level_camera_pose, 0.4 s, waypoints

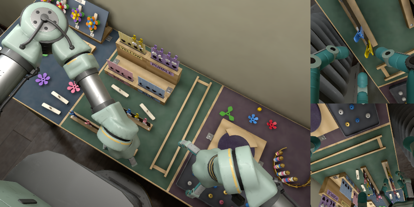R 141 698 82, -11 98 14, -99 -9 -14, 135, tips 0 -76 146, 65 37 147, -65 38 146. L -71 800 147, 0 100 1, 50 0 87, 48, tips 0 32 147, 28 -15 147, -28 -16 146. Base. Camera 897, 3 93 36, 100 -3 0
R535675270489598514401491486135t500500500i500500500m500500500 L482700287500600501550500587048t500500500i500500500m500500500 B500500500

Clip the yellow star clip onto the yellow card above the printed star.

R535675271489598514401491486135 L482703287500600500550500587048i500499500 B501500500
